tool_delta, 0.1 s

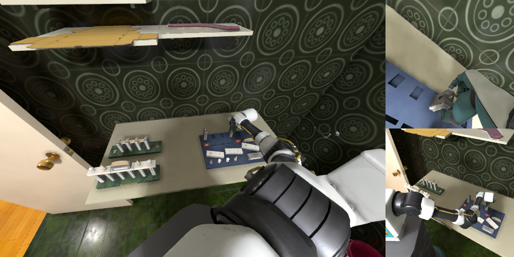R 283 665 652, 0 100 0, -14 0 99, 32, tips 15 14 124, 15 79 125, 6 43 74, -10 41 66, -22 39 59. Base. Head -38 46. Camera 764, 0 72 69, 100 0 0

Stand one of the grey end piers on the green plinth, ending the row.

R500499499500500500499t500500500i500500500m500500500r500500499l500500500 B500500500
